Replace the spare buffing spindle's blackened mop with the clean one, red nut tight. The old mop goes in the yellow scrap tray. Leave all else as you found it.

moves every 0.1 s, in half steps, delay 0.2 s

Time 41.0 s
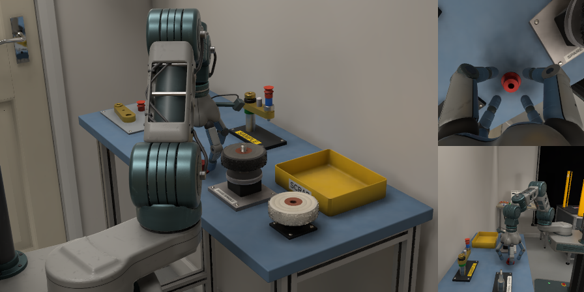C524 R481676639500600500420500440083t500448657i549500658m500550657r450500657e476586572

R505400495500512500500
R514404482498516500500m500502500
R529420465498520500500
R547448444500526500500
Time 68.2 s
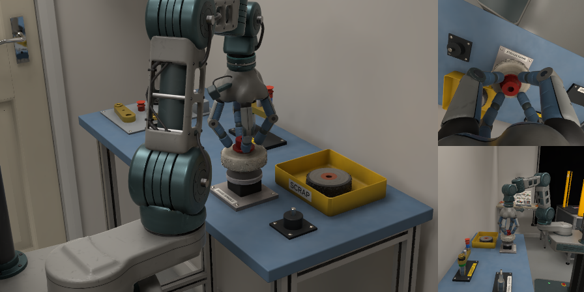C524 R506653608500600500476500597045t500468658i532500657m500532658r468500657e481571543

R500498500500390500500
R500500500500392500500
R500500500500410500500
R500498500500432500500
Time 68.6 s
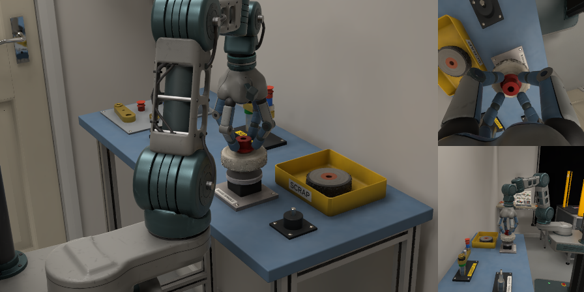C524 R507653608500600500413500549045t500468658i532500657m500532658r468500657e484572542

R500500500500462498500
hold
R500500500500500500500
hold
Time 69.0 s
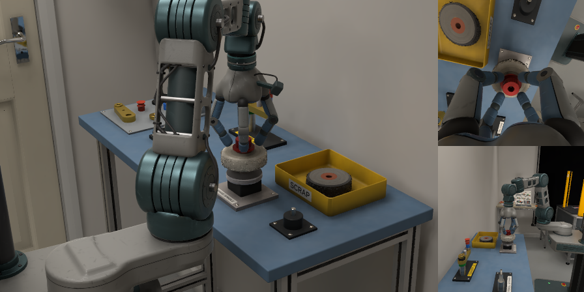C524 R506653608500600500400500499045t500468658i532500657m500532658r468500657e485572541

hold
Rt500506500i494500500m500493500r505500500
R500502500t500512500i488500500m500487500r511500500
Rt500511500i488500500m500492500r511500500
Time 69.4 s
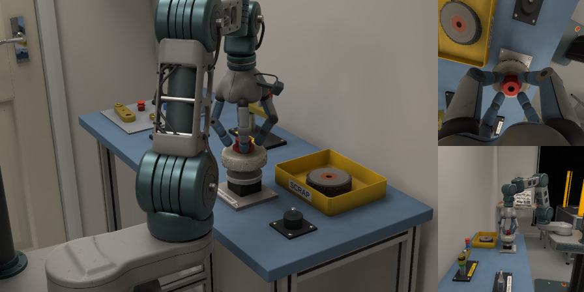C524 R506653608500600500400500499045t500468658i532500657m500532658r468500657e485572541

Ri495500500m500493499r505500500
R500502500500506500500t500503499m500496499r501500500
R500502500500514500500t500512494i484500492m500482492r514500493
R500502500500534500500t500520489i472500484m500471483r526500485
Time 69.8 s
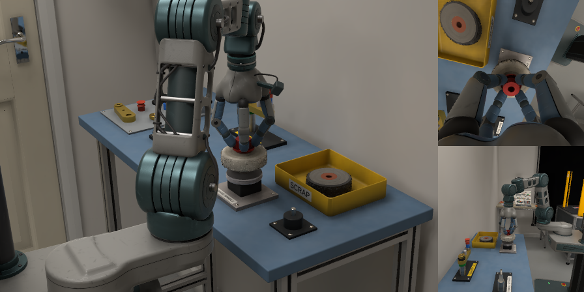C524 R507653608500600500400500499029t500476659i525500659m500524659r476500658e485572541

R498502500500558500500t500521489i470500483m500469482r528500484
R498500500500584500500t500520490i472500484r526500485
R498500500500602500500t500521488i469500482m500468481r528500483
R498500500500610500500t500522488m500467480r529500483
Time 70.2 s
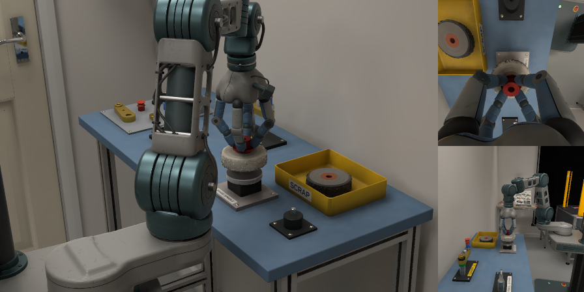C524 R507654608500600500405500531027t500478658i523500657m500523658r478500657e484572542

R498500500500612500500
R498500500500614500500t500523488i467500480m500466479r531500482
R498500500500614500500t500523487m500465478r531500481
R498500500500612500500
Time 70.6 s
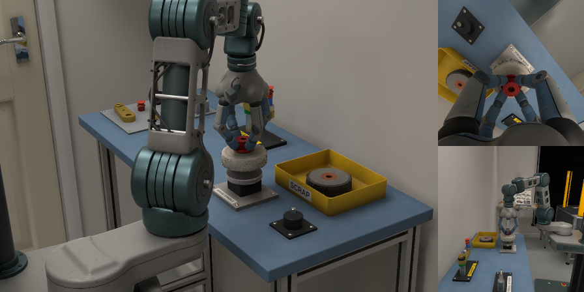C524 R507654608500600500457500590027t500477658i523500657m500523658r478500657e482571542

R500500500500612500500
R500500502500612500500
R500500502500612500500t500524487i466500479m500464477r532500480
R500500502500612500500
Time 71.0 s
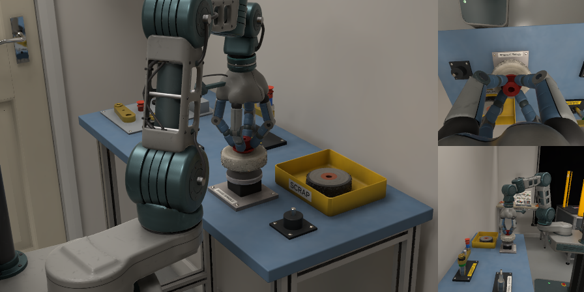C524 R507654608500600500538500592027t500478657i523500657m500523658r478500657e480571543

R500500502500612500500
R500500502500612500500
R500500502500612500500
R500500502500614500500
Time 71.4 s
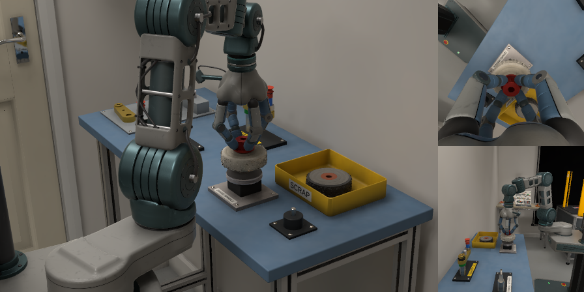C524 R507654608500600500594500534026t500478657i523500657m500523658r478500657e477570545

R500500502500614500500
R500500502500612500500
R500500500500612500500
R500500500500612500500
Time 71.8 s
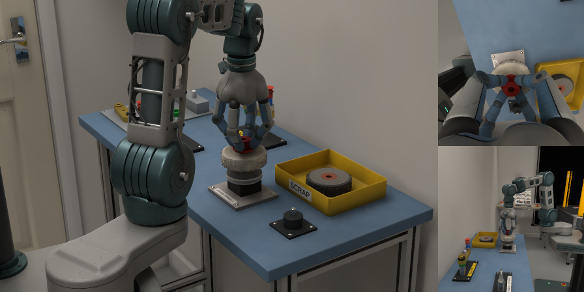C524 R506654608500600500588500453026t500478657i523500657m500523658r478500657e473570547

R500500500500612500500
R500500500500612500500
R500500500500610500500
R500500500500592500500
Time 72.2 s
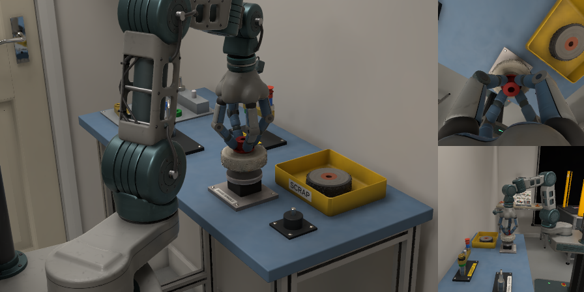C524 R506654608500600500525500403026t500478657i523500657m500523658r478500657e470570549

R500500500500568500500
R500500500500538500500
hold
Rt500521489i469500482m501468481r528500484
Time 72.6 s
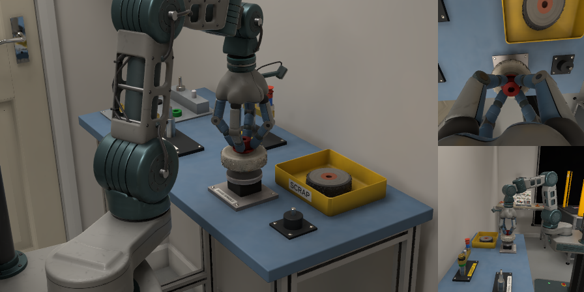C524 R506654608500600500466500406026t500478657i523500657m500523658r478500657e467570551

Rt500517492i475500487m501474486r522500488
Rt500513494i481500491m500480490r517500492
R500500500500496500500t500504498i493500497m500493497r506500497
R500500500500494500500t500499500i501500500m500501500r499500500
R500500500500490500500t500497500i503500500m500503500r497500500
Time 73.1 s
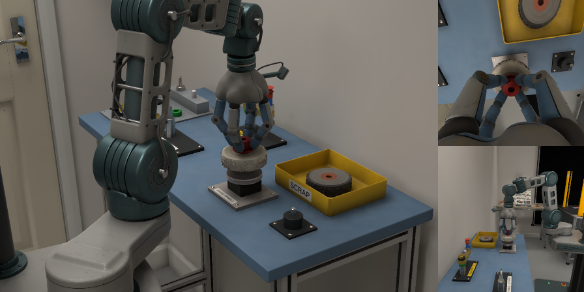C524 R506654608500600500464500407027t500477658i524500658m500523658r477500657e467570551

R500500500500484500500t500495500i505500500m500505500r496500500e509500494
R500500500500464500500t500491499i508500499m500509499r491500500
R502500498500440500500t500494499m500507499r494500500
R500500500500416500500t500497500i503500500m500503499
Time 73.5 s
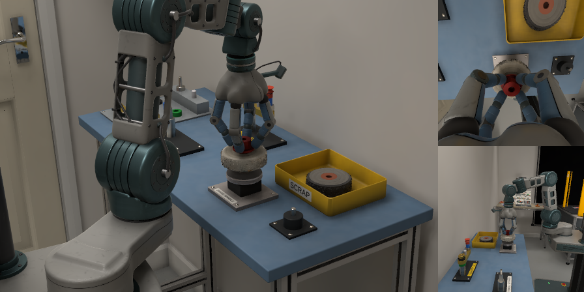C524 R506654608500600500474500403036t500473658i528500658m500528658r473500657e468570550

R500500500500398500500
R500498498500390502500
R500498498500388502500
R500500500500388500500
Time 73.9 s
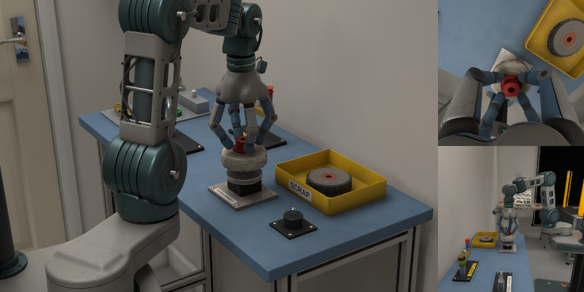C524 R507654608501600500538499407046t500468657i533500658m500532657r469500657e470570549

R500500500502390500500
R500500500500390502500
R500500500500388500500
R500500500500388500500
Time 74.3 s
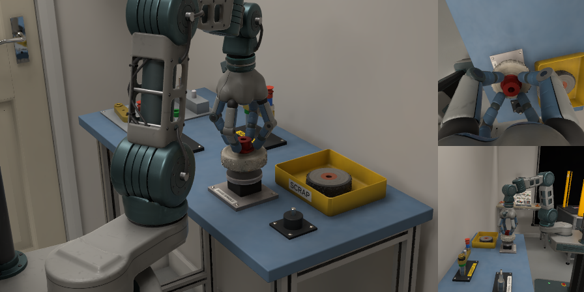C524 R506654608500600500594500465046t500468657i532500658m500532657r468500657e473570547

R500498500500390500500
R502498500500390500500
R500500500500388500500
R500500498500388500500
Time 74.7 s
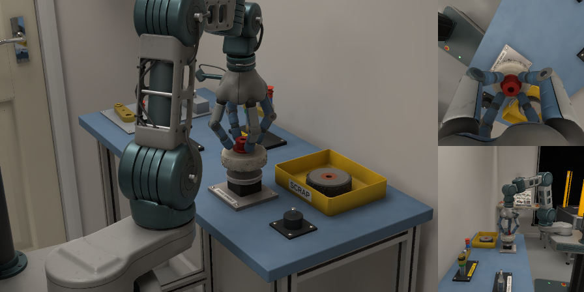C524 R507654608500600500589500545046t500468657i532500658m500532657r468500657e477570545

R500500500500388500500
R500500500500390500500
R500500500500390500500
R500498500498388500500
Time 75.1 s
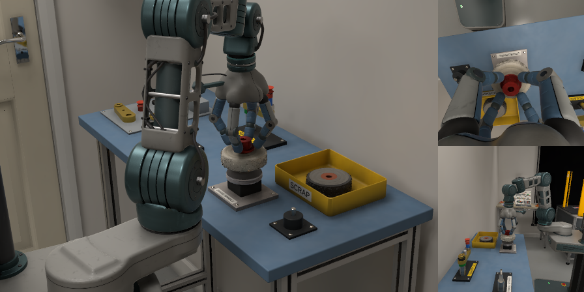C524 R506654608500600500527500596046t500468657i532500658m500532657r468500657e479571543

R500498500498388500500
R500500500500390500500
R500500500500390500500
R500498500500388500500
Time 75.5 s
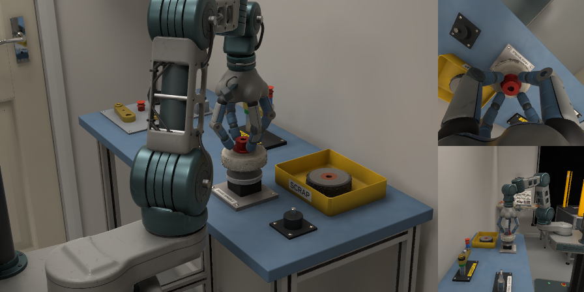C524 R506653608500600500448500585046t500468657i532500658m500532657r468500657e482571543

R500500500500392500500
R500500500500410500500
R500500500500432500500
R500500500500462500500
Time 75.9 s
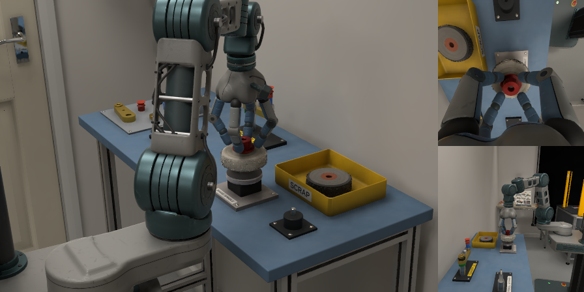C524 R507653608500600500403500522046t500468657i532500658m500532657r468500657e484572542

hold
hold
hold
Rt500512500i488500500m500489500r511500500
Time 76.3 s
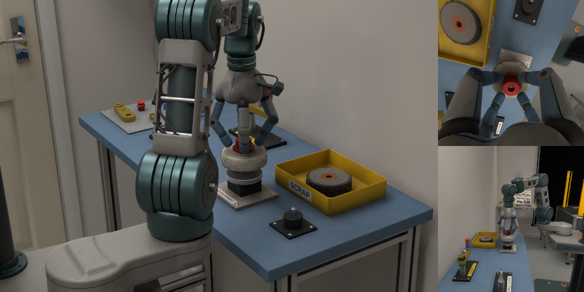C524 R507653608500600500400500499046t500468657i532500658m500532657r468500657e484572542

R498502498
Rt500508500i492500500m500492500r507500500
Rt500506496i489500494m500490495r510500495
R500502500500506500500t500516490i475500485m500476486r524500486
R500502500500514500500t500524485i465500476m500466477r534500477
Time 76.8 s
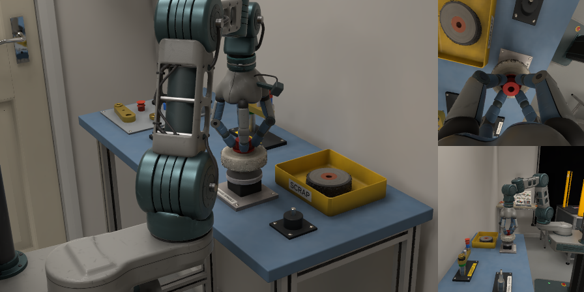C524 R507653608500600500400500499030t500476659i525500659m500525658r475500658e484572541

R500500500500536500500t500521488i467500480m500469481r531500480
R500498500500558500500t500516492i474500485m500476486r525500486
R500498500500584500500t500518491i472500484m500474485r527500485
R500498500500602500500t500520489i469500480m500470482r530500481
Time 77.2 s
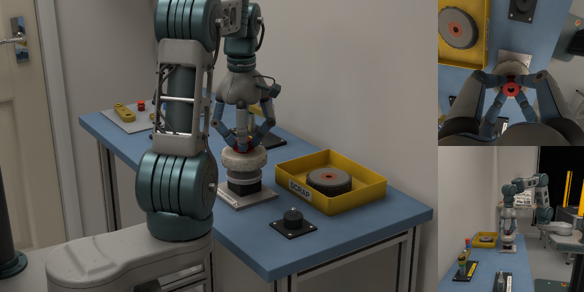C524 R507654608500600500401500512027t500477656i523500657m500523656r477500656e484572542

R500500500500610500500t500523487i465500477m500467478r534500478
R498500500500612500500t500524486i464500475m500465476r535500476
R498498500500612500500m500465477
R498498500500612500500
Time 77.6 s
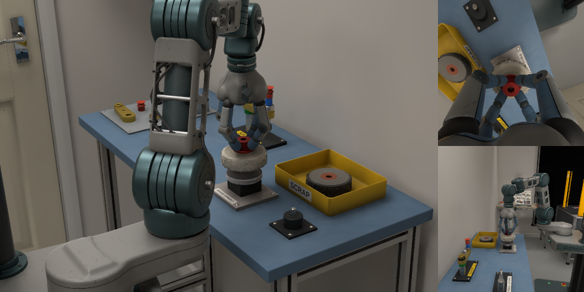C524 R507654608500600500432500573027t500477656i523500657m500523656r477500656e483572542

R498498500500614500500
R500498500500614500500
R500498500500612500500
R500498500500612500500
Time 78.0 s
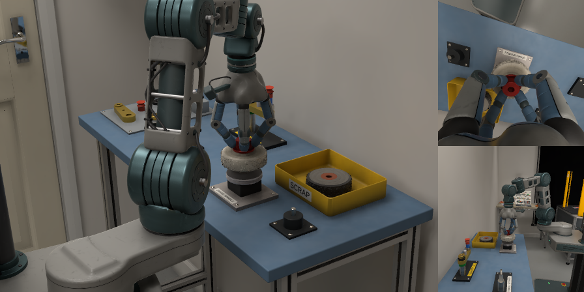C524 R507654608500600500508500600027t500477656i523500657m500523656r477500656e480571543

R498498500500612500500
R498498500500612500500
R498498500500612500500
R500498500500612500500
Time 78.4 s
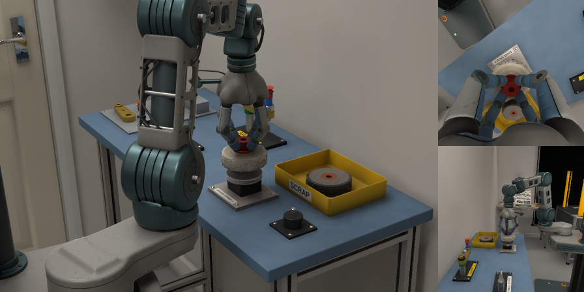C524 R507654608500600500579500561027t500477656i523500657m500523656r477500656e477570545

R500498500500612500500
R500498500500612500500
R500498500500612500500e491500504
R500498500500614500500
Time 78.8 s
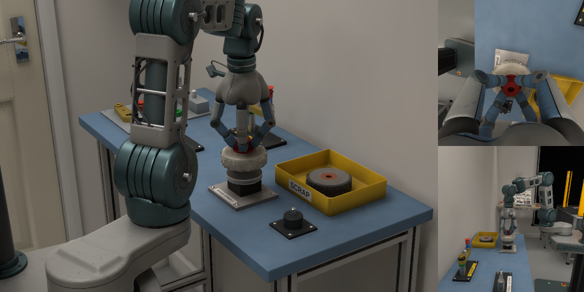C524 R507654608500600500599500483027t500477656i523500657m500523656r477500656e474570546

R500498500500614500500
R500498500500612500500t500523487i464499476r535499476
R500498500500612500500i464499476r535499476
R500498500500610500500i464499476r535499476
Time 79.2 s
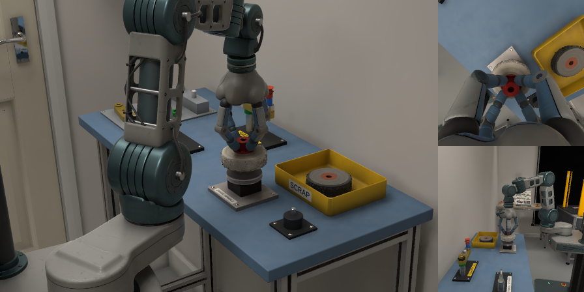C524 R507654608500600500553500415027t500477656i523500657m500523656r477500656e472570548

R500498500500592500500i464499476r535499476
R500498500500568500500i464499476r535499476
R500498500500538500500i464499476r535499476
Ri464499476r535499476
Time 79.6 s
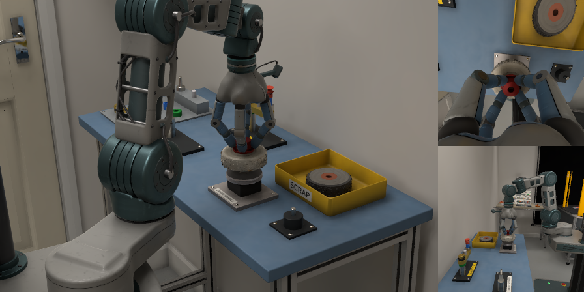C524 R507654608500600500479500402027t500477656i523500657m500523656r477500656e468570550

Rt500521489i467498479m500468480r533498479
Rt500517492i472498484m500474485r527498484
Rt500515492i474498485m500476486r525498485
Ri474498485r525498485
Ri474498485r526498485
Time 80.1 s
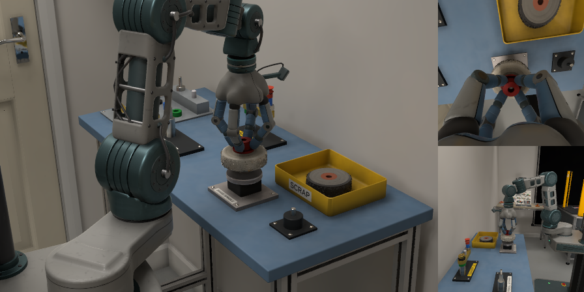C524 R507654608500600500463500407027t500477656i523500657m500523656r477500656e468570551

Ri474498485r526498485
Rt500516493i474498485r526498485
Ri474498485r526498485
Ri474498485r526498485
Ri474498485r526498485
R500496500500498500500t500508497i486499494m500487494r514499494
R500496500500496500500t500500499i499500500m500499500r500500499
R500498500500492500500t500498500i502500500m500502500r498500500
R500498500500490500500t500496500i504500500m500504500r496500500
R500498500500474500500t500494500i506500499m500506499r494500500
R500500500500452500500t500495501i506500500m500506500
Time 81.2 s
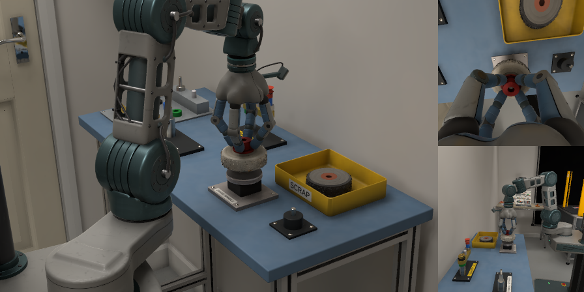C524 R507654608500600500466500406031t500475656i525500657m500525657r475500657e468570550

R500500498500428500500t500496501r496500501
R500500498500406500500m500502501
R500500500500392500500
R500500500500388500500r499500500
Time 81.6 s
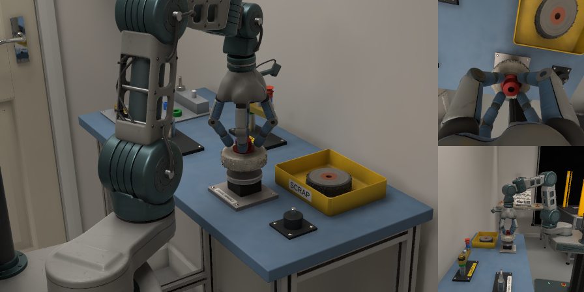C524 R507654608500600500499500400043t500469657i531500657m500531657r470500657e469570550

R500500500500388502500
R500500500500390502500
R500500500500390500500
R500498500500388500500
